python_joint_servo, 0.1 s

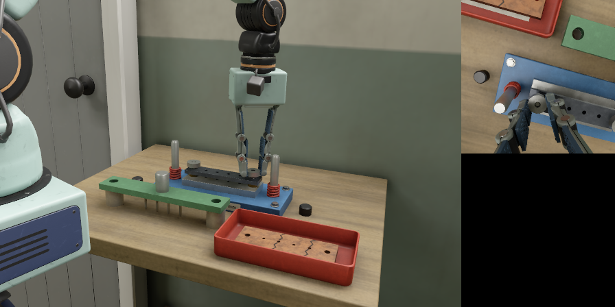R joints -5 30 -15 110 11 41 115, 485 -58 83, 0 0 -100, -75 66 0, 25. Torso joints 382. Base. Camera -134 -499 355, 74 59 -31, 63 -77 3
arm.servo_j([-0.079, 0.518, -0.256, 1.926, 0.192, 0.719, 2.001])
arm.gripper.move(0.025)
torso.move(0.382)
base.move(0.000, 0.000, 0.000)

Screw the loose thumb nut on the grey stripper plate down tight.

arm.servo_j([-0.049, 0.511, -0.213, 1.933, 0.150, 0.707, 1.847])
arm.gripper.move(0.039)
